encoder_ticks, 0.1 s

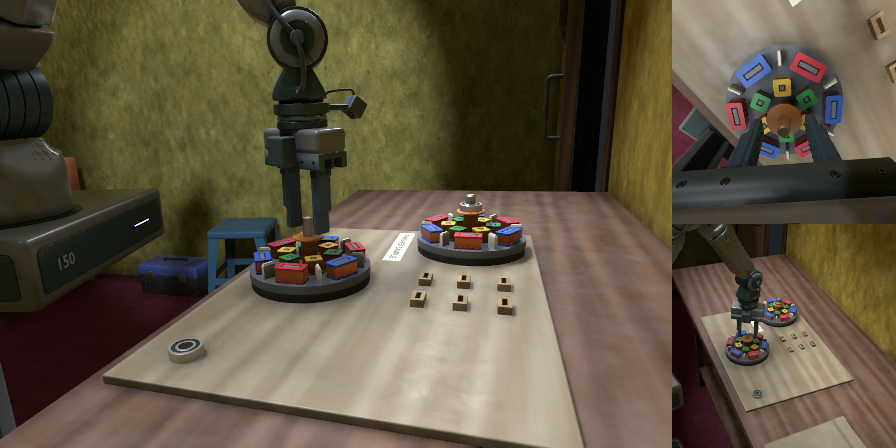R joints 12 27 14 122 -11 33 -39, 476 -6 892, -1 0 -100, 75 -67 -1, 45. Torso joints 517. Camera 579 -613 1042, -10 96 -25, 99 9 -5
2188,2351,2202,3436,1925,2424,1602,45,517

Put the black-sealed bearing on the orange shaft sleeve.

2204,2320,2213,3429,1940,2462,1583,45,517
